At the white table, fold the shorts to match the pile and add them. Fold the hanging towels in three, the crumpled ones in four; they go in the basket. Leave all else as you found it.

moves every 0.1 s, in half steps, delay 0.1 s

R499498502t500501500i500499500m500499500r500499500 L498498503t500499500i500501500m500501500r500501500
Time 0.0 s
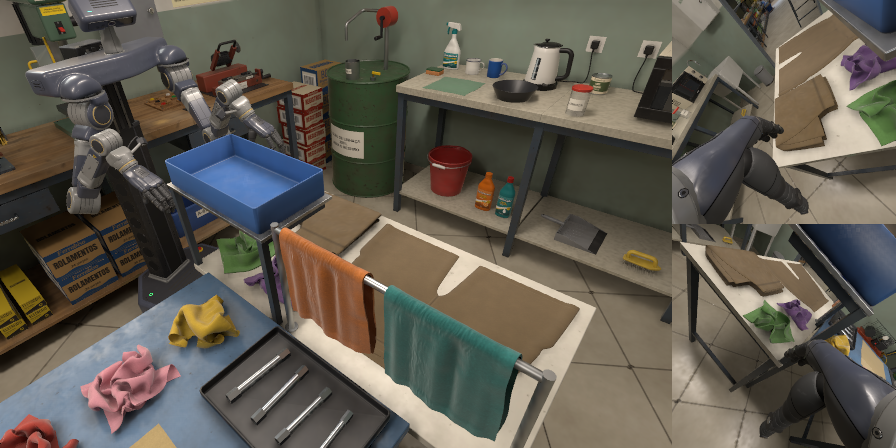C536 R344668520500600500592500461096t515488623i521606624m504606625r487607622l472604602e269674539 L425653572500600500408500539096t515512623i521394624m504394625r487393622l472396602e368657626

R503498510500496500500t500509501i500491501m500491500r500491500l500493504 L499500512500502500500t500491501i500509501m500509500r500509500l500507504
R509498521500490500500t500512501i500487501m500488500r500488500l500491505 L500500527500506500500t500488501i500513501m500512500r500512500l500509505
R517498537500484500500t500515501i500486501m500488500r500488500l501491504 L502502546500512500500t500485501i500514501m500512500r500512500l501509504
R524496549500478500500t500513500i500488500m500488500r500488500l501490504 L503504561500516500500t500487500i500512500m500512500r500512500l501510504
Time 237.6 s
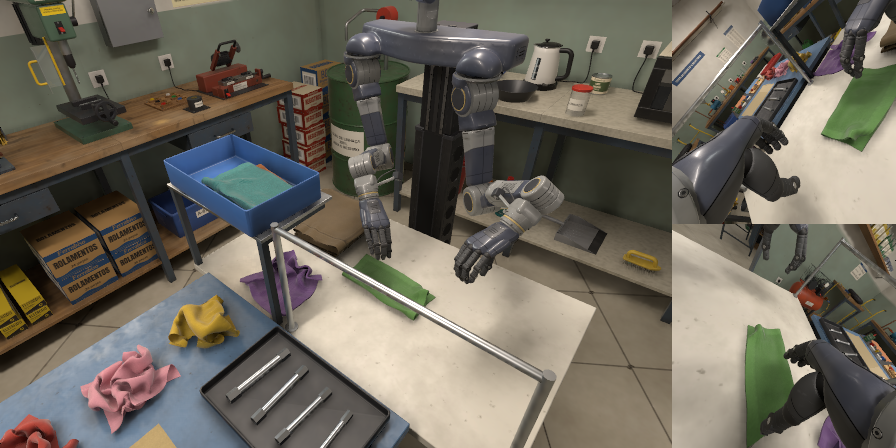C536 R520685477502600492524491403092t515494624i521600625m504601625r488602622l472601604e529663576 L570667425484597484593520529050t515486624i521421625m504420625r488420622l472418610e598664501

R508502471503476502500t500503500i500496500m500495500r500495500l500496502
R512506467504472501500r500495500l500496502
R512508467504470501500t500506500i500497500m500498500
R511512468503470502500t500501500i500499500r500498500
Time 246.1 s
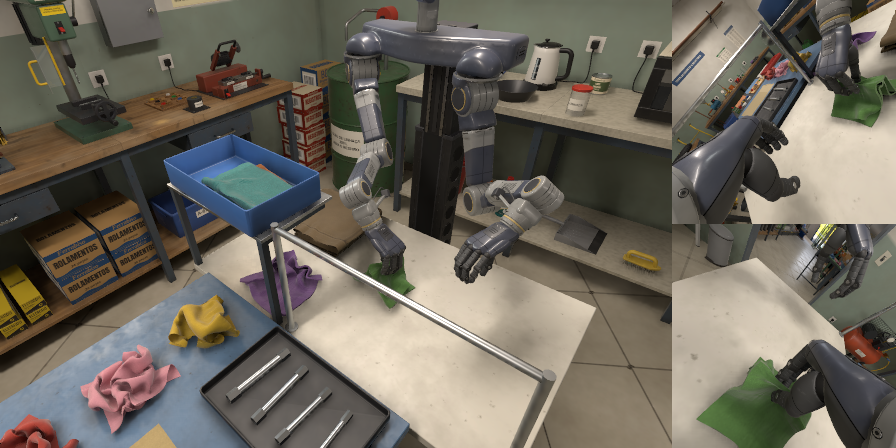C536 R526689459500600500574500433008t515528625i521551626m504552627r487548623l472549609e523646547 L570667425484597484593520529050t515486624i521421625m504420625r488420622l472418610e598663501

R500452507498502499500
R497452510497504498500t505546478
R496452512497506498500
R496454512498506496500
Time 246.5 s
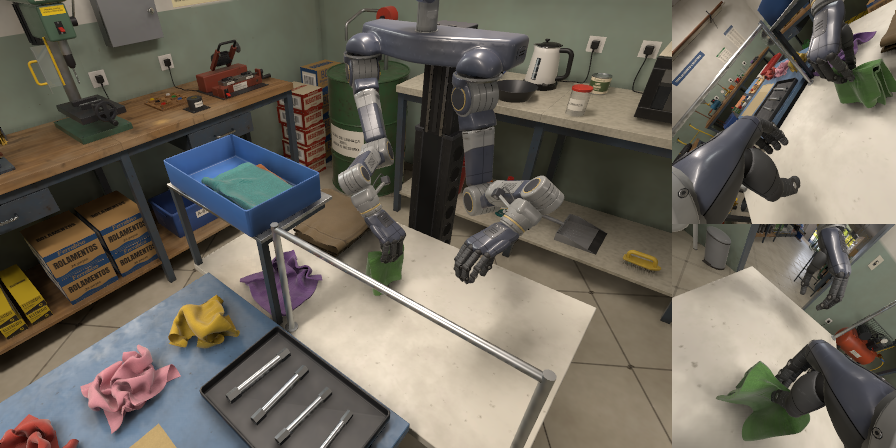C536 R526679460501600499573498432008t515528625i522551626m504552628r487548623l472549609e524645547 L570667425484597484593520529050t515486624i521421625m504420625r488420622l472418610e598663501

R496458512498504496500e511496498
R496462512495504496500
R497468510497504498500
R499480509500504497500
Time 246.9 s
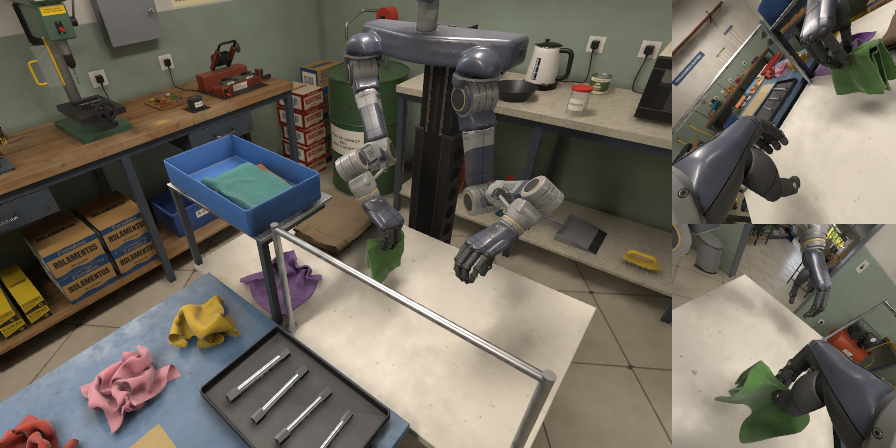C536 R525670461504600496571494429008t515528625i522551626m504552628r487549623l472549609e526646548 L570667425484597484593520529050t515486624i521421625m504420625r488420622l472418610e598664501

R499490504
R499496502500500500500
R499498502
hold
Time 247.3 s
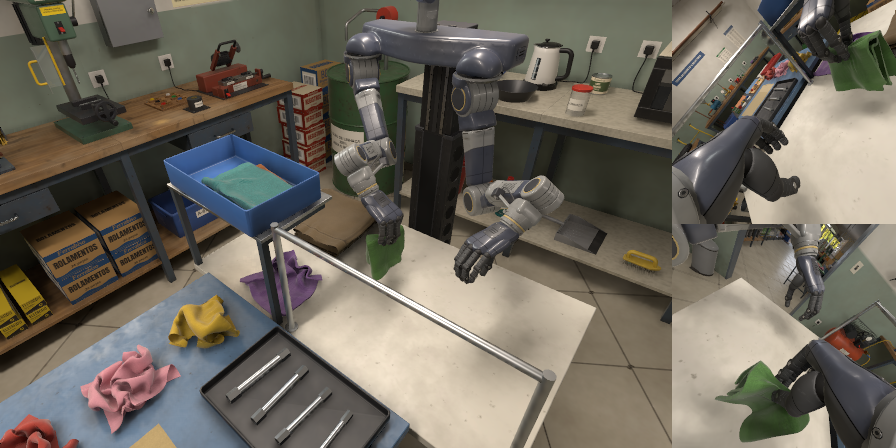C536 R525667462505600495569493428008t515528625i522551626m504552628r487549623l472549609e526645547 L570667425484597484593520529050t515486624i521421625m504420625r488420622l472418610e598663501

hold
hold
hold
hold
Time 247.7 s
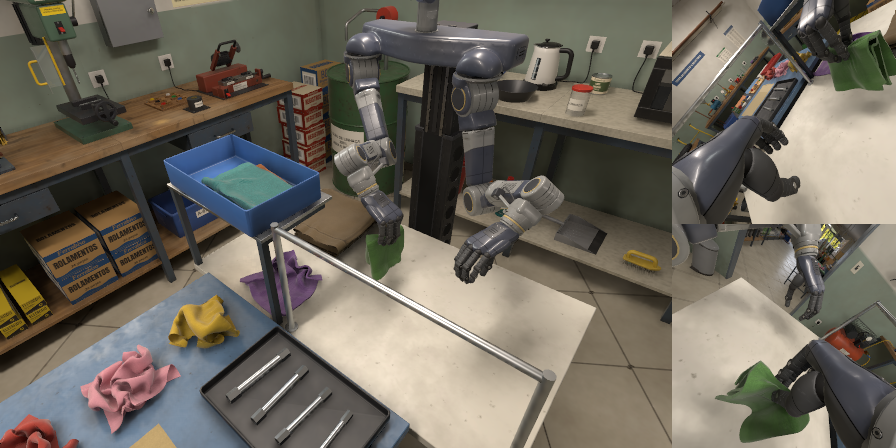C536 R525667462505600495569493428008t515528625i522551626m504552628r487549623l472549609e526645547 L570667425484597484593520529050t515486624i521421625m504420625r488420622l472418610e598664501

hold
hold
hold
hold
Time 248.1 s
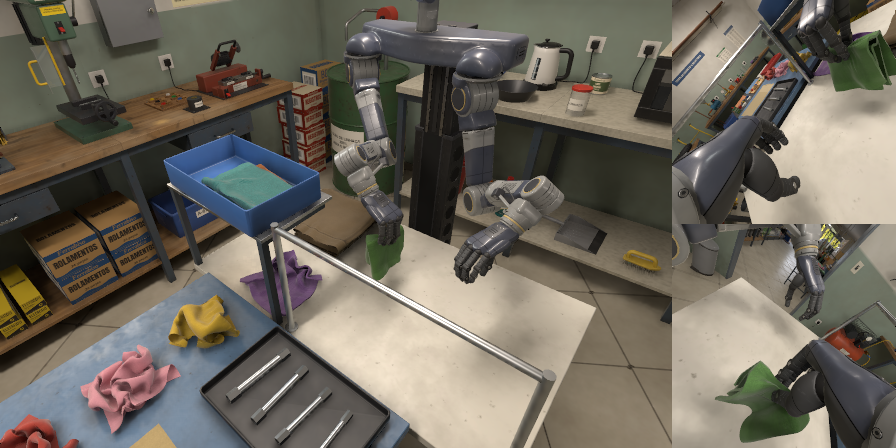C536 R525667462505600495569493428008t515528625i522551626m504552628r487549623l472549609e526645547 L570667425484597484593520529050t515486624i521421625m504420625r488420622l472418610e598664501

hold
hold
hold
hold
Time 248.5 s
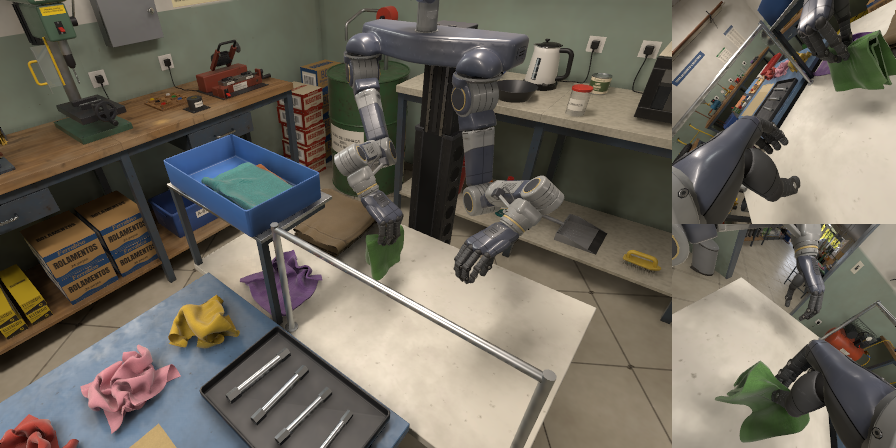C536 R525667462505600495569493428008t515528625i522551626m504552628r487549623l472549609e526645547 L570667425484597484593520529050t515486624i521421625m504420625r488420622l472418610e598664501

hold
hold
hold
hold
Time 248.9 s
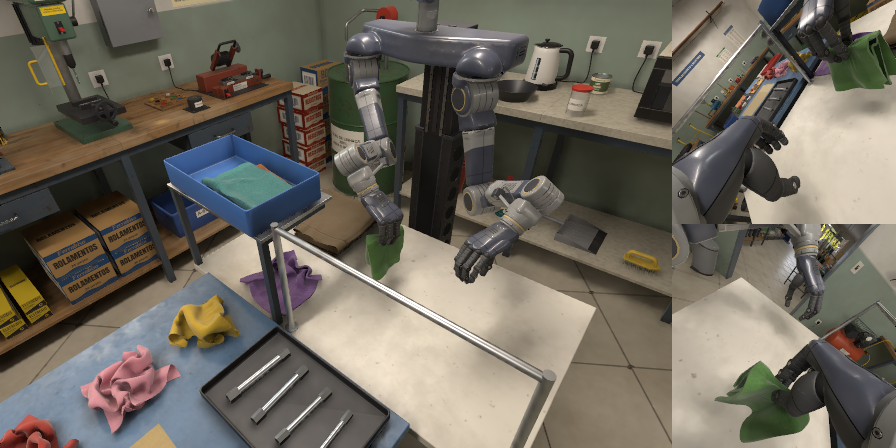C536 R525667462505600495569493428008t515528625i522551626m504552628r487549623l472549609e526645547 L570667425484597484593520529050t515486624i521421625m504420625r488420622l472418610e598664501

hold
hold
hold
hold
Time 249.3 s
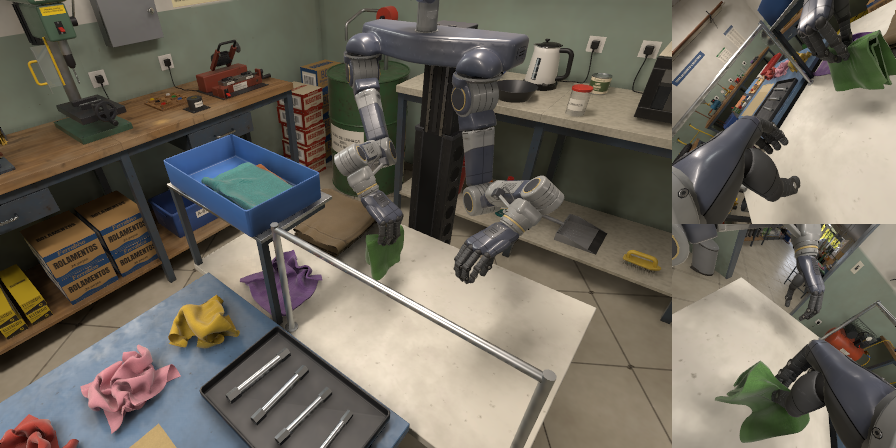C536 R525667462505600495569493428008t515528625i522551626m504552628r487549623l472549609e526645547 L570667425484597484593520529050t515486624i521421625m504420625r488420622l472418610e598664501

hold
R497488508497506498500
R492474514494512495500
R486462522490518493500
